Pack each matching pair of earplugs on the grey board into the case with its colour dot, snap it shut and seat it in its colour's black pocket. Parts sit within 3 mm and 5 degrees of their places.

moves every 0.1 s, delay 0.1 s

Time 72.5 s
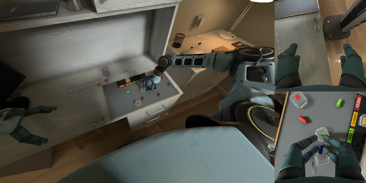C557 R518632345462591486441488580010t519487631i519513631m481514631r481485631e596552312 L404599274541591509521501402111t519566631i519434631m481434631r481566631e378551192 E478557

Rm500496500r500504500
Rt500502500r500504500
R500499500t500502499i500497499m500497499r500503499
R499490500t500500501i500499500m500499500r500504500
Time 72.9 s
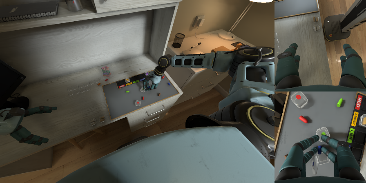C557 R518632345462591486441488580003t519491631i519510631m481510631r481487631e596552312 L404599274541591509521501402111t519566631i519434631m481434631r481566631e378551193 E478557

R497480499499500499500t500500501m500499500r500505500
R495477499492499493500t500499500i500501500m500499500
R494482500484497487500r500504499
R491490502477496482500m500498499r500504499
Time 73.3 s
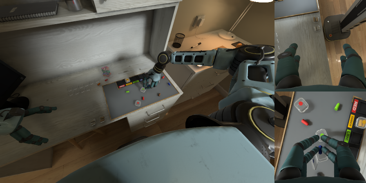C557 R517626345468592478440498580003t519490631i519509631m481511632r481490632e593551315 L404599274541591509521501402111t519566631i519434631m481434631r481566631e378551192 E478557

R490494503474496479500m500497499e440499533
R490497502473496478500e432503530
R490498501475496479500
R491499499479496483500m500496499
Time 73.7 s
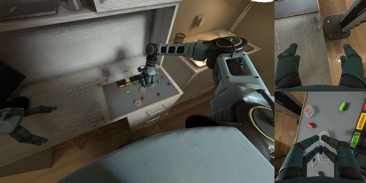C557 R514624345492586449440537571004t519490631i519510631m481511632r481491631e572551325 L404599274541591509521500402111t519566631i519434631m481434631r481566631e379551192 E478557

R493500498485497487500
R496500498491498492500
hold
Rm500496498
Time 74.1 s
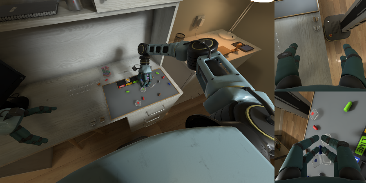C557 R513624345503578437444553563004t519490631i519510631m481510632r481491632e561554327 L404599274541591509521501402111t519566631i519434631m481434631r481566631e379551192 E478557

hold
hold
R503501501
R509503507498500498500r500503498
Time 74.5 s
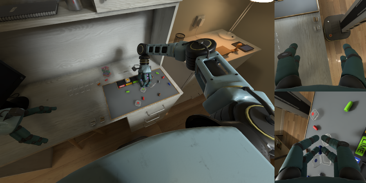C557 R513625345503578437444554563004t519490631i519510631m481510631r481490632e560555327 L404599274541591509521501402111t519566631i519434631m481434631r481566631e379551192 E478557

R516505514496500496500
R520508517495500495500
R521510516495500495500
R518511510
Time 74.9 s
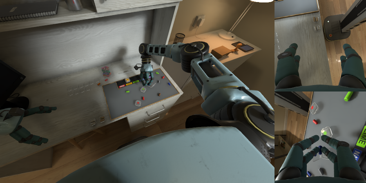C557 R518627350507574433447560560004t519490631i519510631m481509631r481490631e554559327 L404599274541591509521501402111t519566631i519434631m481434631r481566631e379551192 E478557

R513511504t500496500i500504500m500502499r500498499
R508508500r500497499
Rm500503499r500497499
Rr500497500
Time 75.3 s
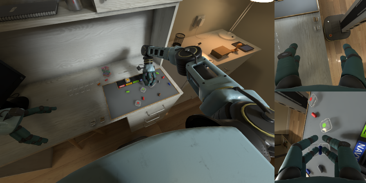C557 R522630351508573432448561559010t519486631i519513631m481512630r481488630e552561327 L404599274541591509521501402111t519566631i519434631m481434631r481566631e379551192 E478557

Rm500502501
Rm500502501r500499501
R500498500
R496490504
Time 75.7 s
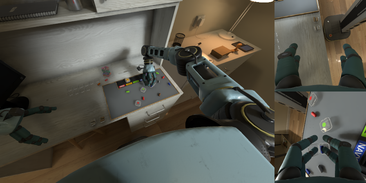C557 R522630351508573432448561559011t519486631i519514631m481513631r481486631e552561327 L404599274541591509521501402111t519566631i519434631m481434631r481566631e379551192 E478557

R492480508500499500500t500497500i500504500m500504500r500497500
R496472510503494502500
R505469509507487505500t500497500i500503500m500503500r500497500e512473503
R526476503513476510500
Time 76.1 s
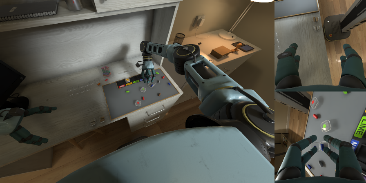C557 R521622355511575435443558558017t519483631i519517631m481517631r481484631e552557327 L404599274541591509521500402111t519566631i519434631m481434631r481566631e379551192 E478557

R545485496516467515500
R559493490517462520500
R564496489516460523500
R566498490514460525500
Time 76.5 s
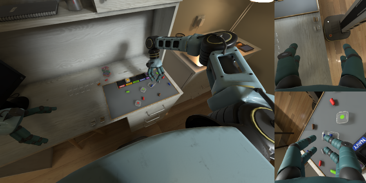C557 R537619353516589457413533537018t519483631i519517631m481517631r481483631e578546323 L404599274542590509521500402111t519566631i519434631m481434631r481566631e379551192 E478557

R565500491512461525500
R557506493509466522500
R545513495506473518500
R529521497503483511500e520506481
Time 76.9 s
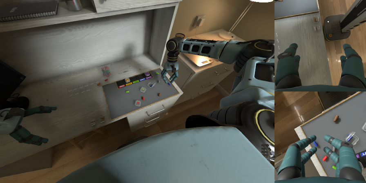C557 R557621352505596474400505500018t519483631i519517631m481517631r481483631e600548309 L404599274541591509521501402111t519566631i519434631m481434631r481566631e378551192 E478557

R516524499e507504494
R507518499e500502501
Re499501502
R501502499500500500500
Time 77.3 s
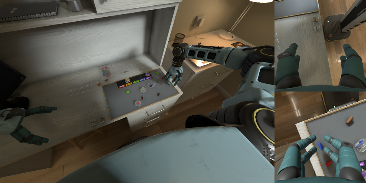C557 R561628351502597474400500492018t519483631i519517631m481517631r481483631e602549307 L404599274541591509521500402111t519566631i519434631m481434631r481566631e378551192 E478557

hold
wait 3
R500499499
R499499499
hold
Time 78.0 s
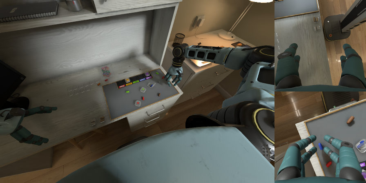C557 R561628351502597474400500492018t519483631i519517631m481517631r481483631e602549307 L404599274541591509521500402111t519566631i519434631m481434631r481566631e378551192 E478557

hold
hold
R500505499
R500511499
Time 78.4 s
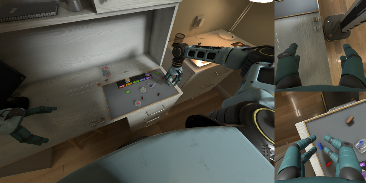C557 R561628351502597474400500492018t519483631i519517631m481517631r481483631e602549307 L404599274541591509521501402111t519566631i519434631m481434631r481566631e378551192 E478557

R500515499
R501515500t500504500i500495500m500496500r500505500
R501510500
Rt500504500m500496500
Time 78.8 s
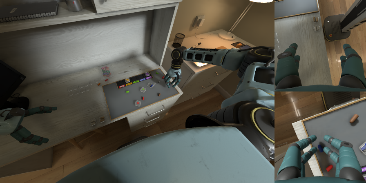C557 R561633351502597474400500492013t519485631i519514631m481515631r481486631e601550308 L404599274541591509521500402111t519566631i519434631m481434631r481566631e378551192 E478557

R500501499t500504500i500495500m500496500r500505500
Rt500501500i500499500m500499500r500501500
Rt500507498i500490496m500490496r500511496
Rt500502500i500498500m500497500r500502500
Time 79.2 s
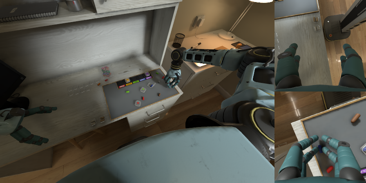C557 R561633351502597474400500492005t519489631i519510630m481512631r481489631e601550308 L404599274541591509521501402111t519566631i519434631m481434631r481566631e378551192 E478557

Rt500506498i500490496m500490496r500510496
Rt500499501i500503502m500500501r500499501
Rt500504499i500494498m500492497r500508497
R500497499t500498500i500503501m500501500r500500501
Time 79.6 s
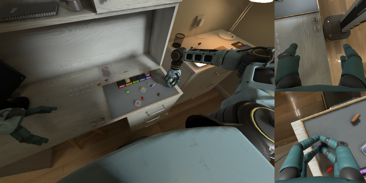C557 R561633351502597474400500492000t519492630i519507630m481510630r481491631e601550308 L404599274541591509521501402111t519566631i519434631m481434631r481566631e378551192 E478557

R500487499t500499501i500503502m500500501r500500501
R499475499i500503501
R496461499i500502501
R490455498500502499500r500501499
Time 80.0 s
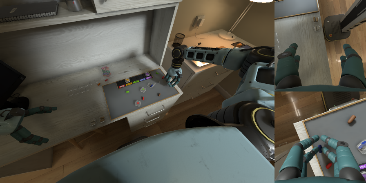C557 R560628351502597475400500492002t519491631i519509631m481511632r481490632e602550307 L404599274541591509521500402111t519566631i519434631m481434631r481566631e378551192 E478557

R469462494499512494500m500498500e489488510
R447475491498524488500e472487525
R429488490497532484500r500501499e454487537
R421495490497535483500m500498499e441491541
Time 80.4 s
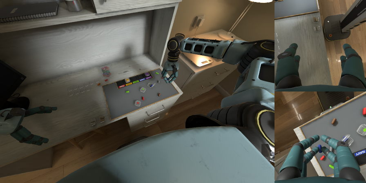C557 R545616350507596472402511514002t519491631i519509631m481510632r481490631e595545313 L404599274541591509521500402111t519566631i519434631m481434631r481566631e378551192 E478557

R418499489495536484500r500502499e434495538
R419501489494536485500e429500533
R428509491492534486500
R442517494492530489500
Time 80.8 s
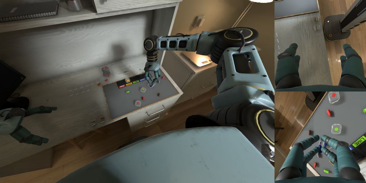C557 R519617346512592462420532551002t519491631i519509631m481510631r481490631e572544325 L404599274541591509521501402111t519566631i519434631m481434631r481566631e379551192 E478557

R467524497495521493500m500498499
R489525499
R502519500r500503499
hold
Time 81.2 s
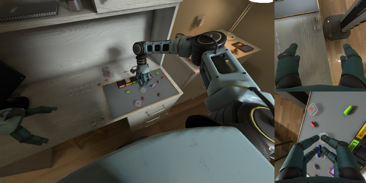C557 R511624345511589455432539562002t519491631i519509631m481509631r481490631e563549327 L404599274541591509521501402111t519566631i519434631m481434631r481566631e379551192 E478557

Rm500499499
hold
hold
hold
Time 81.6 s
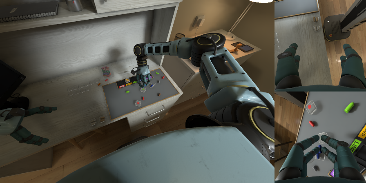C557 R511625346510589456432539563002t519491631i519509631m481510631r481490631e563550327 L404599274541591509521501402111t519566631i519434631m481434631r481566631e379551192 E478557

R509501506
R516503513
R520506517
R520508516
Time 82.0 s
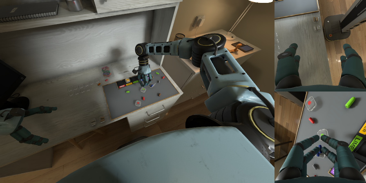C557 R515626349510589456432539563002t519491631i519509631m481510631r481490631e564551327 L404599274541591509521501402111t519566631i519434631m481434631r481566631e379551192 E478557

R516509511
R512510505t500495500i500505500m500503500r500498500
R507507502m500504500r500497500
R504504500m500504500r500496500
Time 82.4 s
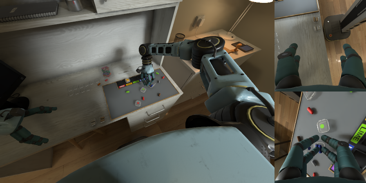C557 R519629352510589456432539563009t519487631i519512631m481512631r481489631e565553326 L404599274541591509521501402111t519566631i519434631m481434631r481566631e379551192 E478557

hold
hold
hold
R500498500
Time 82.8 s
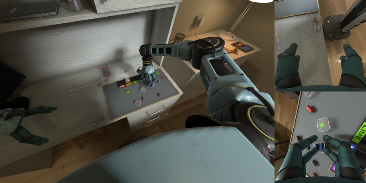C557 R520630352510589456432539563012t519486631i519514631m481514631r481486631e565553326 L404599274541591509521501402111t519566631i519434631m481434631r481566631e379551192 E478557

R496490503e492493502
R492482507500501501500t500494500i500506500m500506500r500494500
R492474508500508503500t500485500i500516500m500515500r500484500
R495473507500517506500
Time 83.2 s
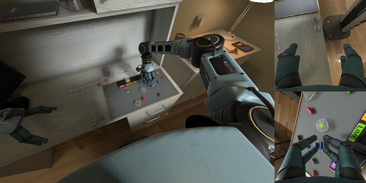C557 R517625354508589455433538564023t519480631i519519631m481519631r481481631e564550327 L404599274541591509521500402111t519566631i519434631m481434631r481566631e379551192 E478557

R501478504501530510500
R508486500502541514500m500505500
R513491497504548517500
R516494494507551517500e577499462 Le499499503
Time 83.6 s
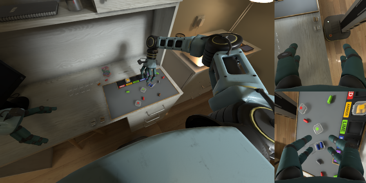C557 R518619355478589461461528588043t519471631i519530631m481529631r481471631e580549322 L404599274542591509521500402111t519566631i519434631m481434631r481566631e379551192 E478557

R518496491509551516500e575500452
R519497489511551515500e570502444
R519498488513550514500
R517499487514550513500
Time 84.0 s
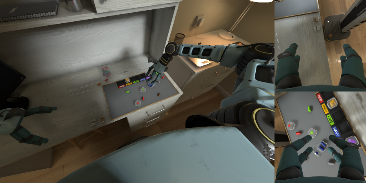C557 R523619353449586496515513598043t519471631i519530631m481529631r481470631e604549305 L404599274541591509521500402111t519566631i519434631m481434631r481566631e378551192 E478557

R514499487516547511500
R511499488515543508500
R508501489512531506500
R505503491508520504500
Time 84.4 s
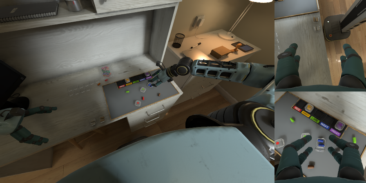C557 R528619351450578537561501579043t519471631i519530631m481529631r481470631e615552289 L404599274541591509521501402111t519566631i519434631m481434631r481566631e378551193 E478557

R504505494
R502503497502504501500
hold
hold
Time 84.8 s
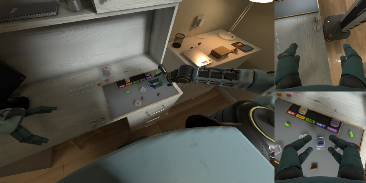C557 R529620349452575544568500574043t519471631i519530631m481529631r481470631e616552286 L404599274541591509521500402111t519566631i519434631m481434631r481566631e378551192 E478557

hold
hold
R501505500500499500500
R501510501500497500500
R501513501500496500500
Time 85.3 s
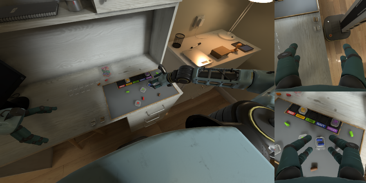C557 R529622350451575544567500575043t519471631i519530631m481529631r481470631e615552287 L404599274541591509521501402111t519566631i519434631m481434631r481566631e378551193 E478557

R500513501500496500500t500505500i500495500m500495500r500505500
R500510500
Rt500506500i500495500m500495500r500505500
Rt500506500i500495500m500495500r500505500
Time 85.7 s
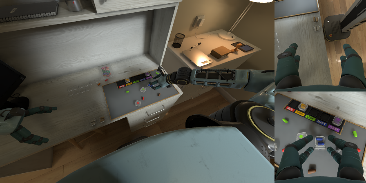C557 R529625350450575542564500577034t519476631i519526631m481525631r481474631e615552288 L404599274541591509521501402111t519566631i519434631m481434631r481566631e378551192 E478557

Ri500495500m500495500r500505500
Rt500501500i500499500m500498500r500502500
Rt500504498i500493498m500492498r500508498
Rt500508497i500487496m500485495r500515495
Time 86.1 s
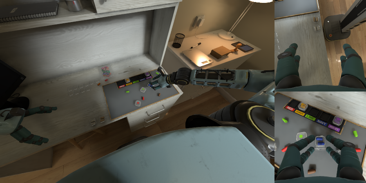C557 R529625350450575542564500577026t519480631i519522631m481524631r481476631e615552289 L404599274541591509521501402111t519566631i519434631m481434631r481566631e378551192 E478557

R500500500499500499500t500510496i500485494m500482494r500518494
R499499502495500495500i500489496m500483494r500517494
R496498504491500490500t500494502i500507503m500497500r500503500
R493498505487500484500r500504500
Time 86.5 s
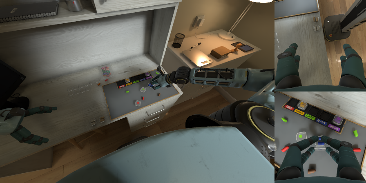C557 R528625351453580538564500577006t519488628i519510627m481523631r481477631e613552291 L404599274541591509521501402111t519566631i519434631m481434631r481566631e378551193 E478557

R492498506484500480500t500492503m500496500
R491499506482500478500m500494500r500506500e466489546 Le500501500
R491500506481500478500r500507500e459487547
R491501507481500477500m500493499r500507499
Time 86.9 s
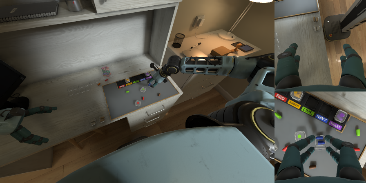C557 R526626353474594521564501577023t519480631i519519631m481524632r481476632e603549306 L404599274541591509521501402111t519566631i519434631m481434631r481566631e378551192 E478557

R491503506481500477500i500501500m500492498r500508498
R491504506482500477500m500491498
R492505505482500477500r500509497
R493505505483500479500m500490497
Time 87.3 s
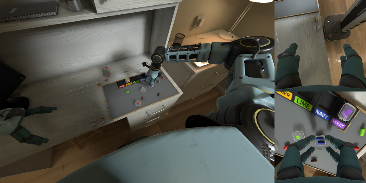C557 R524627354501600498564501577024t519480631i519520631m481524632r481477632e586547319 L404599274541591509521501402111t519566631i519434631m481434631r481566631e378552192 E478557

R493505504486500482500t500497500i500503500m500493497r500507497
R492505505492499490500
R492506505500499499500m500493497
R493505506508500510500e510498496
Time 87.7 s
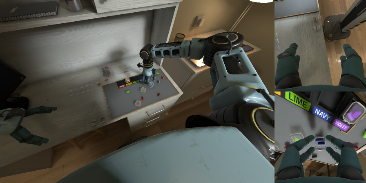C557 R522629356516598486564501577028t519478631i519522631m481524631r481477631e574548324 L404599274541591509521500402111t519566631i519434631m481434631r481566631e379552192 E478557

R495505505515500517500i500499500m500495499r500505499
R497503504519500523500t500505499i500491498m500490498r500510498
R498502501521500525500t500512496i500481493m500480493r500520493
R500501500518500523500t500519493i500472487m500470487r500530487
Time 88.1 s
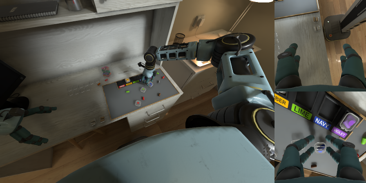C557 R519631358494600506564500577017t519482630i519515629m481523631r481477631e585548320 L404599274541591509521501402111t519566631i519434631m481434631r481566631e379552192 E478557

R500501499514500518500t500514494i500479490
R500502499508500511500t500492504i500513505m500497500r500503500
R500504499t500489505
R500504499m500496500r500504500
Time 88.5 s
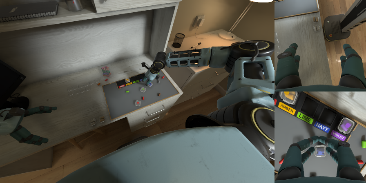C557 R518631359478596518564500577011t519484630i519512628m481524631r481476632e593549315 L404599274541591509521501402111t519566631i519434631m481434631r481566631e378551192 E478557

hold
Rm500494499r500506499
Rm500493499r500507499
Rm500492499
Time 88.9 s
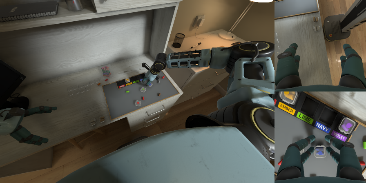C557 R518632359478596518564500577023t519480631i519519631m481524632r481477632e593550315 L404599274541591509521501402111t519566631i519434631m481434631r481566631e378552192 E478557

Rr500508499
R500494500m500491498r500509498
R500483500
R499475501500494500500t500497500i500503501m500493498r500507498
R496474502500483500500i500503500m500493497r500507497
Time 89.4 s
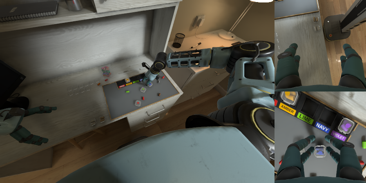C557 R518629359478596518564500577023t519480631i519520631m481523632r481477632e594549314 L404599274541591509521500402111t519566631i519434631m481434631r481566631e378551192 E478557

R493480504500469499500
R490488505499456498500m500492497e486494509
R489495505499448497500r500508497
R489498505499444497500
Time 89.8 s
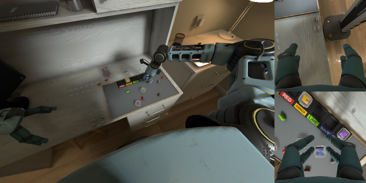C557 R516623360474596508531500595029t519477631i519522631m481523631r481476631e590547317 L404599274541591509521501402111t519566631i519434631m481434631r481566631e378552192 E478557

R490499505500443498500
R491499505501443498500
R493500505501443498500
R494500505502443498500e469503514
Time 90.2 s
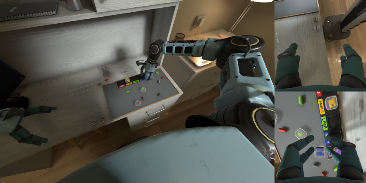C557 R512622361478597491465500594029t519477631i519522631m481523631r481477631e582549321 L404598274541591509521501402111t519566631i519434631m481434631r481566631e378551192 E478557

R495500506502443498500m500491498r500509498e468501512
R495499507503443498500e468499511
R497500507503443498500
R498500508503443499500
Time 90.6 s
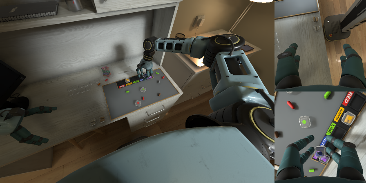C557 R511623364490598482414500551029t519477631i519522631m481523631r481477631e571549325 L404599274541591509521501402111t519566631i519434631m481434631r481566631e379552192 E478557

R499501509503444499500
R499501509503446500500
R500503509503454500500m500490497r500510498e481501504
R500506507503465500500
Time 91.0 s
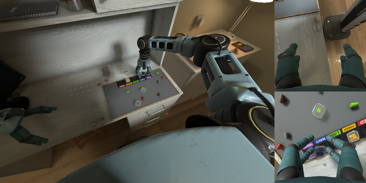C557 R510623367502598483401500487029t519477631i519522631m481523631r481477631e564550327 L404599274541591509521501402111t519566631i519434631m481434631r481566631e379552192 E478557

R500510505502478500500
R500515503501488500500
R500515501
hold
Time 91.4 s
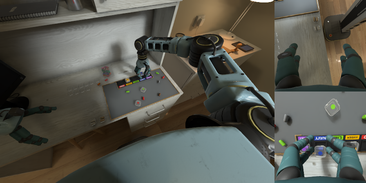C557 R510626369506599485407500463029t519477631i519522631m481523631r481477631e562551327 L404599274541591509521501402111t519566631i519434631m481434631r481566631e379552192 E478557

R500504500r500511497
hold
hold
Rm500490497
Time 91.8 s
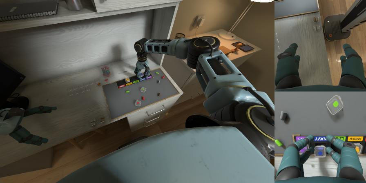C557 R510629369507599486408501461029t519477631i519522631m481523631r481477631e561552327 L404599274541591509521501402111t519566631i519434631m481434631r481566631e379552192 E478557

hold
R501501497500501501500
R501503496r500512497
R501504496m500489498
R501505498
R501504499
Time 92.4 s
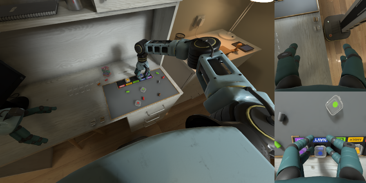C557 R510630368506599485407500462029t519477631i519522631m481523631r481477631e561553327 L404599274541591509521501402111t519566631i519434631m481434631r481566631e379552192 E478557

R500503500m500489497
R500502500
Rt500494500i500506500m500494497r500506497
Rm500496498r500504498
